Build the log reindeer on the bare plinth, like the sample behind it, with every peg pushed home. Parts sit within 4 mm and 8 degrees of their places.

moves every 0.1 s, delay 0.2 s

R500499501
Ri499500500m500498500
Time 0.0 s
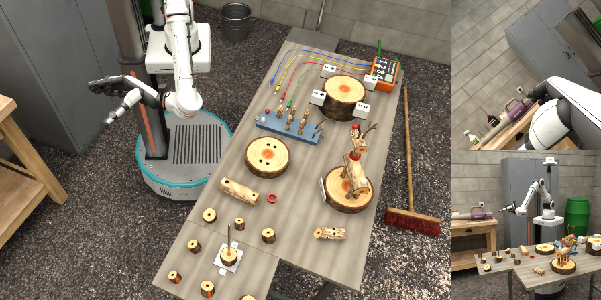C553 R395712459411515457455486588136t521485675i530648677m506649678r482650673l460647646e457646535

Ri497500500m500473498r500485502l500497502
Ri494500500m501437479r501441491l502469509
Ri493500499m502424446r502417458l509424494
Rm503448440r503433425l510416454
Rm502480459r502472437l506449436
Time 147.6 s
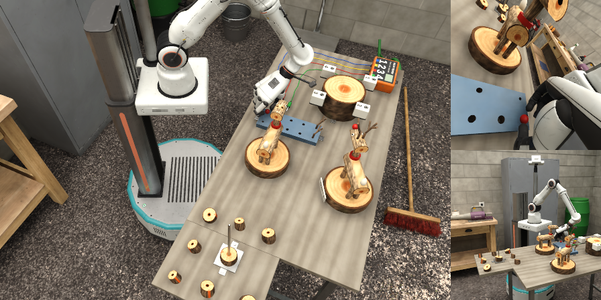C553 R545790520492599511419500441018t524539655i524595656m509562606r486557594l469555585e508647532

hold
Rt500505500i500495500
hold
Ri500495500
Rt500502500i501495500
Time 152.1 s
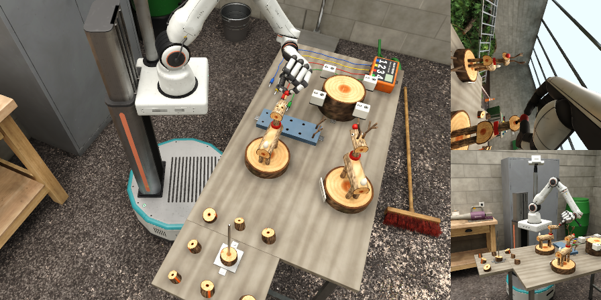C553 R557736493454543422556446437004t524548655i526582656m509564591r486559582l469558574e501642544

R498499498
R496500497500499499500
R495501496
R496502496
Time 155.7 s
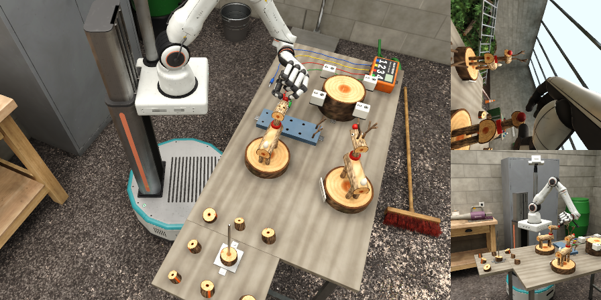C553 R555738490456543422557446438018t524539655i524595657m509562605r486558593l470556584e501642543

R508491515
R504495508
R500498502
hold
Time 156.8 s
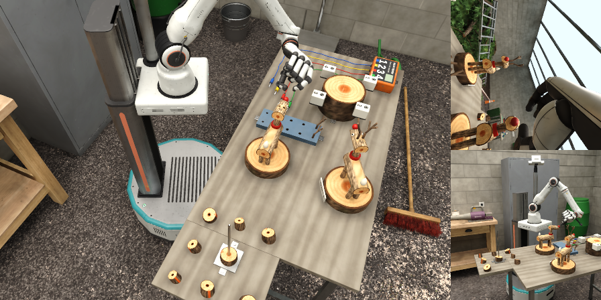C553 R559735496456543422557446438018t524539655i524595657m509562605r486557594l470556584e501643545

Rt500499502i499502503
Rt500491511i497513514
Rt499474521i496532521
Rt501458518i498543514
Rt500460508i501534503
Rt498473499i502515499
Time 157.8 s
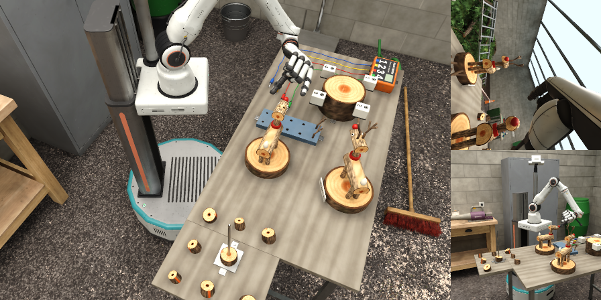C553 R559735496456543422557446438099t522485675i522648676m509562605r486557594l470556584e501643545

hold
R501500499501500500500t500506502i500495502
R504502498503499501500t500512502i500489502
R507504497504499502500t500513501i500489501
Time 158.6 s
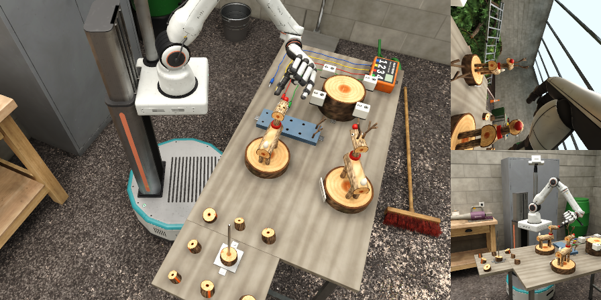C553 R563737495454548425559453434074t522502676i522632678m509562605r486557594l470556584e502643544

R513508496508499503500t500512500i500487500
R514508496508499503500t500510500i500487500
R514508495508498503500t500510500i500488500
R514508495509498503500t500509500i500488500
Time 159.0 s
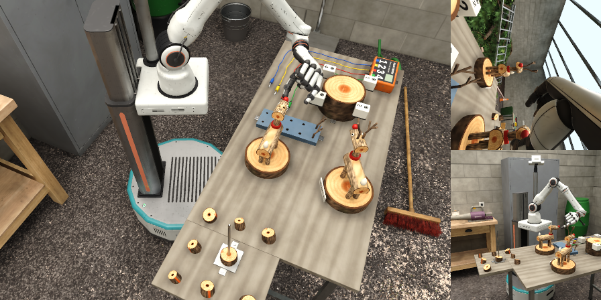C553 R568741494453553429561462431054t521516676i521618678m509562605r486557594l470556584e503644543

R514507495509499502500t500509500i500488500
R514507496509499503500t500509500i500488500
R515508496508499503500t500509500i500488500
R515508496508499503500t500510500i500488500
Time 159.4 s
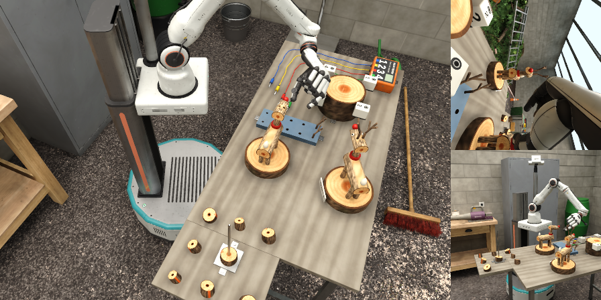C553 R575745492450559436564476427032t521529677i521601678m509562605r486557594l470556584e506645540

R514508496508498503500t500510500i500495500
R515508495509498502500t500510500i500495500
R515508495509499502500t501504499i501493499m500500499r500500499
R515509495509499503500t501500500i500498500m500500501r499500500
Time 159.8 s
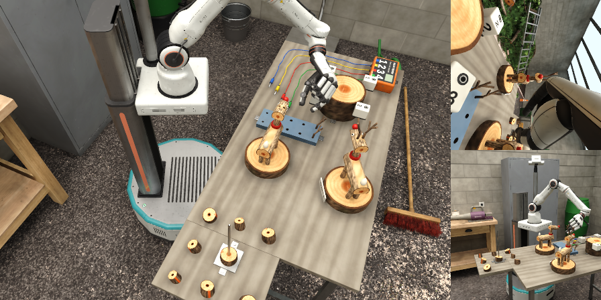C553 R582749491448563443567488426014t521541677i522591678m509562605r486557594l470556584e509647537

R514509496508499503500t500501500i500498500m500500501r499500500
R514508496508499503500t500510498i501491498m500500498r500500497l500500498
R515508495509499503500t500501500i500501500m499500500r501500500l500500501
R515508495508499502500t500500501
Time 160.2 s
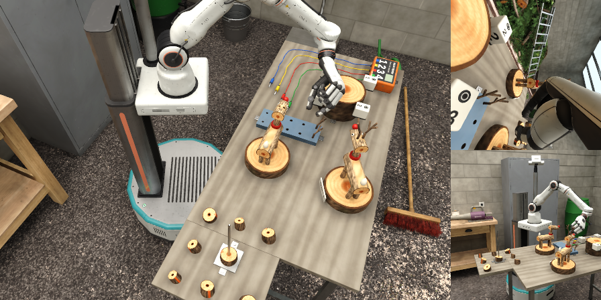C553 R589754489444567451567502426007t522545676i522584678m509562605r485557593l470556584e513651534

R514509495508499502500i499506501
R514508496508499503500
R514508496508499503500
R513508496508499502500
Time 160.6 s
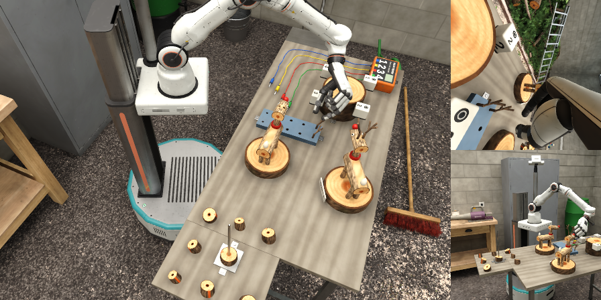C553 R596758488441569458568514428008t522545677i522587678m508562606r486557594l470556585e517656531

R511507496507499502500
R509506496506499502500
R508507497505499501500
R506506497504500500500i500501500
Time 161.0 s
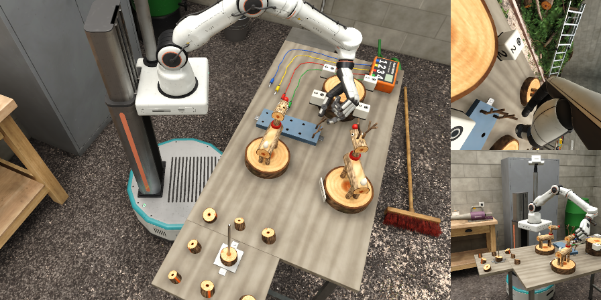C553 R601762487438571465568525431008t522545677i522587678m508562606r486557594l470556585e522662528

R503506497503500500500
R501506498502500500500
R499506498502500500500
R498506498
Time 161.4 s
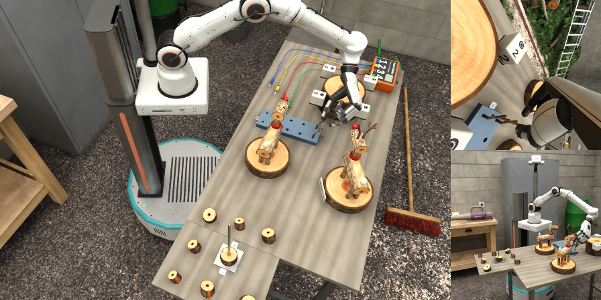C553 R603765486438571468568529432008t522545677i522587678m508562606r486557594l470556585e524665527

R498505498
R497505499500500500500
R497505499
R497504499m499500500
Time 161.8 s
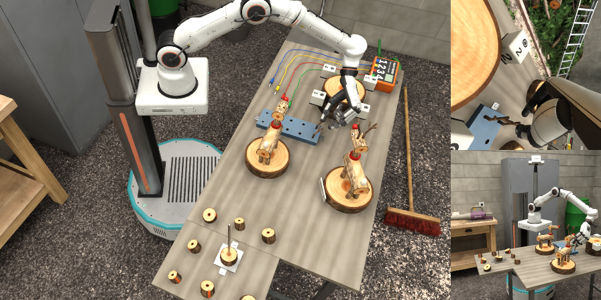C553 R602768485437572469567530432008t522545677i522587678m508562606r486557594l470556585e524665526

R497502499
R498500499i501501501
hold
hold
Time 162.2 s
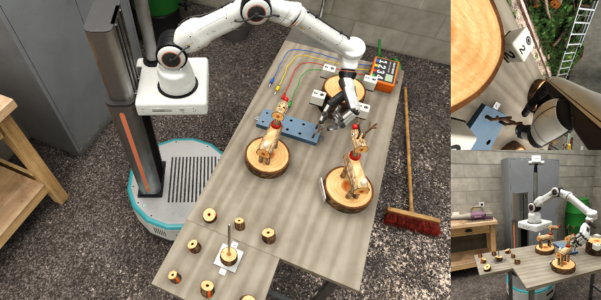C553 R602769485437572469568530432009t522545677i523588678m508562606r486557594l470556585e524665526

Rm499499500
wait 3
Ri501501500m499500499
hold
hold
R493505497500499501500i501501500
R488511495m499500500
R488512494500500501500
R490509495
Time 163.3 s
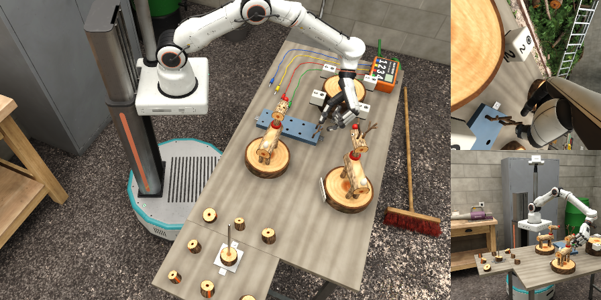C553 R600771484437571468568530433009t522545677i526587678m506562606r486557594l470556585e524665525

R494505497
R497501499
Ri500501500
Rm499499500
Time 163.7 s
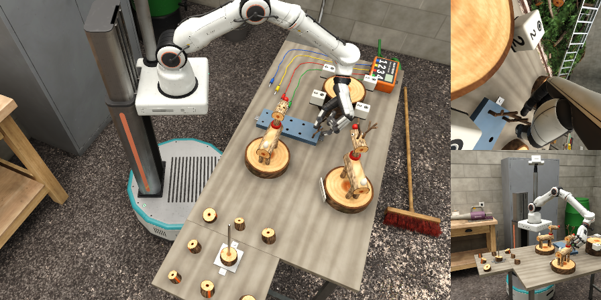C553 R597774482437571469567531433009t522545677i526588678m505562606r486557594l470556585e523664525

Rt500504500i500498500
Rt500506500i500496500
Rt500506500i500496500
Rt500506500i501496500
Rt500505500i501496500
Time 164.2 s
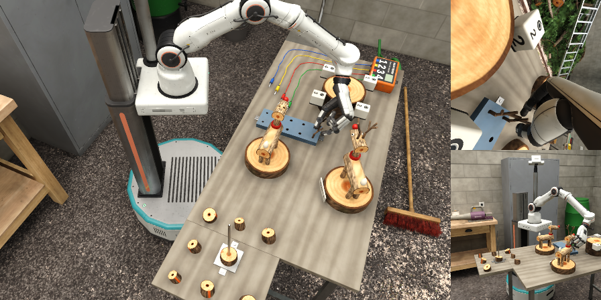C553 R597774482437571469567531433002t522550677i527585678m505561606r486557594l470556585e523664525

Rt500505500i501496500
Ri500496500
Rt500500499i500496500
Rt500503499i499500499
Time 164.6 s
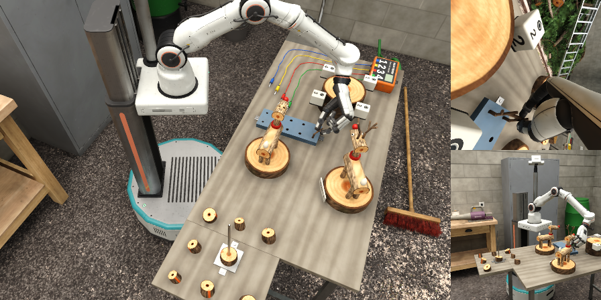C553 R597774482437571469567531433000t521555677i528580679m504561606r486557594l470556585e523664525

Rt501507498i499497498m501500498r499500499l501500499
Rt501511497i499494497m502499495r500500496l501500496
Rt501511497i499492498
R500497499m502500495r500500496l501501496
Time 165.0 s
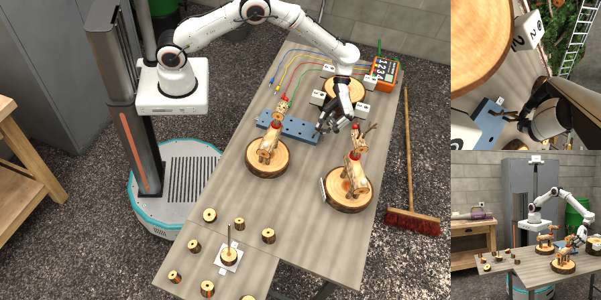C553 R597774482436571469567531433000t521556677i527579678m505562605r486557593l470556584e523664525

R500488499m502500495r500500496l501501496
R499478499i500492497m501500496r500500496
R497472500t502509497m501500496r500501496l500501497
R494471499i500492497m501500496r499501496l500501497
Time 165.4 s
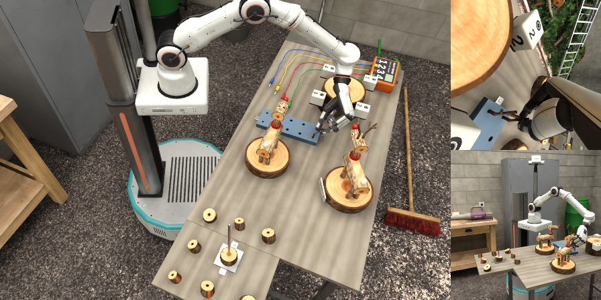C553 R597771482437571468567531433000t520557677i526579678m508561598r486557587l470557579e522662525

R487465497499500501500i500492497m501500496r499501496l500501497
R479459496i499492497m501501496r500501496l500501497
R473454495498500501500
R471452494498500502500m500502498r500502498l500501498
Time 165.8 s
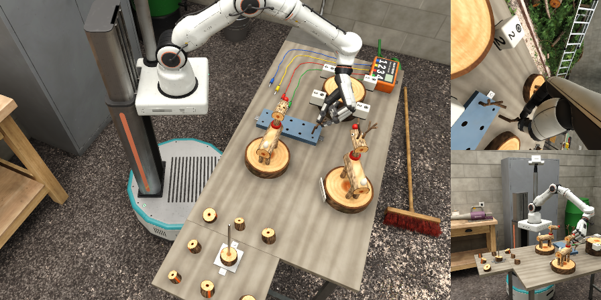C553 R593757481436570468568530433000t520557677i525579678m509561593r486558582l470558575e514652525

R471451493498500502500
R470451493498500502500t501509497m500502498r499502499
R471452494498500503500
R471452494497500503500
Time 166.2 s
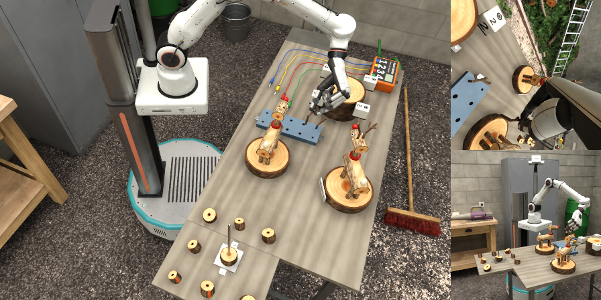C553 R581737479436569466568529432000t520557677i523579678m509563590r486560580l469560573e499639525

R471453494
R472455494498501503500
R477466495498501503500
R483481495
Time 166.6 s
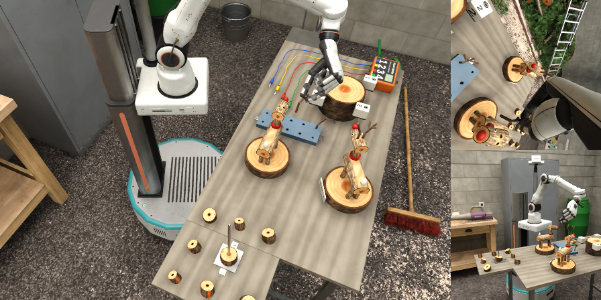C553 R570719477435567463568528432000t519557676i523579678m510565589r486560579l469560572e488633525

R489497497499500502500
R494507498
R498508499t501508498i502491497r500501500
hold
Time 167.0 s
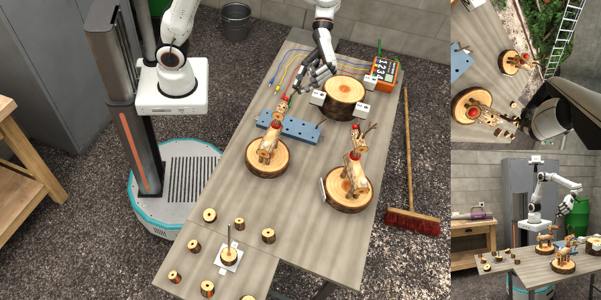C553 R562711475434565462567528431000t519557676i523579678m510565589r486560579l469560572e481629526

hold
hold
R498500500500501500500
R497501500500503499500
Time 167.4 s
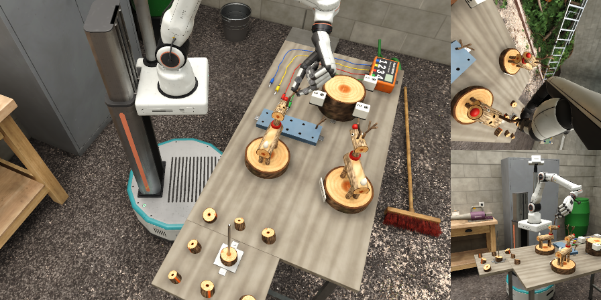C553 R562712474433564462567529431000t518556677i524579678m510565589r486561580l469560572e482630526

R497501500500505499500
R496501501501505499500
R496501501501505499500
R497501500500505499500
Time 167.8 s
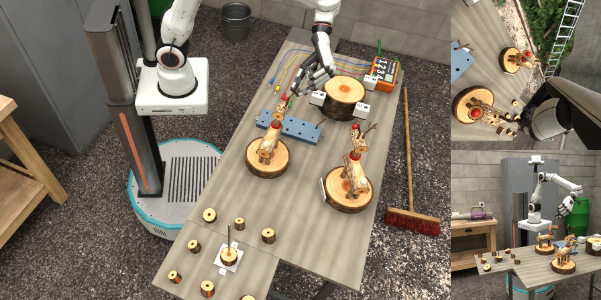C553 R561713475432565466563528428000t518556677i524579678m510565589r486561580l469560572e483630525

R497501500500505499500
R497502500501505499500
R497502500
R497504500500502500500
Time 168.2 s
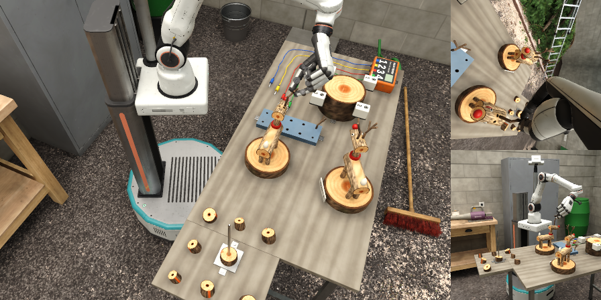C553 R560714475431566471558528424000t518556677i524579678m510565589r486561580l469560572e484631525

R497505500
R498505500
R499504500
R499505500500500501500
